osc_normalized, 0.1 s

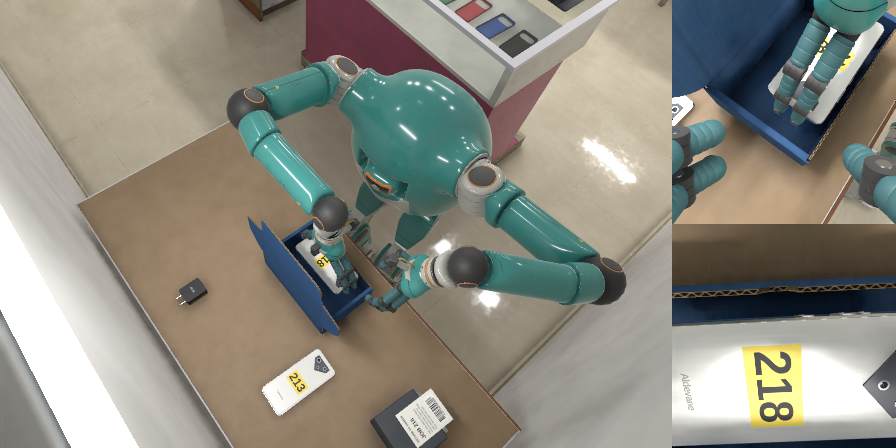R 435 66 87, 1 2 -100, 13 99 2, 126, tips 0 -88 137, 12 88 138, -12 87 138. L 426 210 196, 24 -51 -83, -91 -42 0, 68, tips 0 43 146, 12 -42 147, -12 -42 147. Base. Camera 786 335 1134, -37 -27 -89, -68 73 6

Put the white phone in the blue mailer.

[0.000, -0.002, -0.088, 0.000, 0.000, 0.000, -1.00, 0.000, 0.000, 0.000, 0.000, 0.000, 0.000, 0.000, 0.000, 0.000, 0.000, 0.000, 0.000, 0.000, 0.000, 0.000, -0.08, 0.000, 0.000, 0.000, 0.000, 0.000, 0.000, 0.000, 0.000, 0.000, 0.000, 0.000, 0.000]
